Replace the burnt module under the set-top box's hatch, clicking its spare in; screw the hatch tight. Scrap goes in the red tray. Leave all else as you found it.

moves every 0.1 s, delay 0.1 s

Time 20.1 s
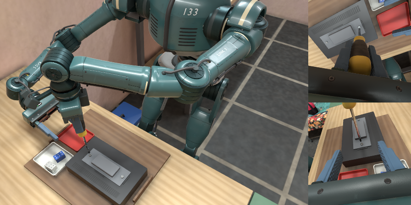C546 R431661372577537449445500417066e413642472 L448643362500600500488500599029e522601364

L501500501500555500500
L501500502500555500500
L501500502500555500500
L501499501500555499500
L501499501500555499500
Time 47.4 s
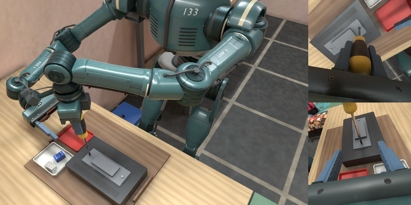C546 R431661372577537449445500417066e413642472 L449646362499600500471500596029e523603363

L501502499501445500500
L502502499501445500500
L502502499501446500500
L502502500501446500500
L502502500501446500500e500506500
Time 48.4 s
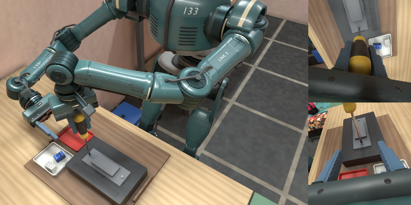C546 R431661372577537449445500417066e413642472 L450645362500600499423499436029e524607363

L501502502501449500500e499509502
L501500501501468500500
L501497501501488500500
L500493501
L500490501
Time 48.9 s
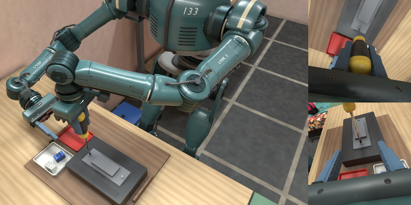C546 R431661372577537449445500417066e413642472 L451644362500600500462500407029e523608363

hold
hold
hold
L504492497500502500500
L509485494500505500500e509488492
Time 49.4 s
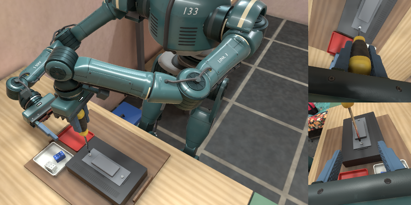C546 R431661372577537449445500417066e413642472 L451642362500600500461500408029e523607363

L517487487499511500500e518485485
L524495482499516500500e526487479
Re500498500 L529499479500519500500e532486479
L530500479501519500500e531491481
L530500479501519500500e530496483
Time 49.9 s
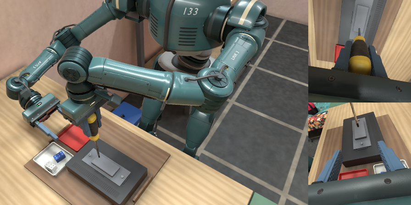C546 R431661372577537449445500417066e413642472 L464639353500600500437500422029e537600354

L529500479500519499500e530495487
L528499479499519500500e528490488
L526502482500517500500
L518505487500512500500
L511513493500510499500
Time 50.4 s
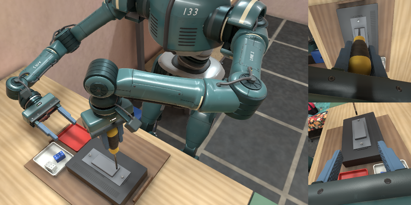C546 R431661372577537449445500417066e413642472 L477640344499600500417499445029e551599348

L504509496500521499500
L500503498500536500500
L498500500500544500500
L498500501500545500500
L498499500499545500500
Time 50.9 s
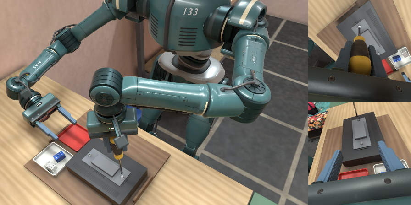C546 R431661372577537449445500417066e413642472 L478642343500600500400500503029e552600348

L498499500499546500500
L499499501500546500500
L499500501500542500500
L499500500500527500500
L500500500500511500500
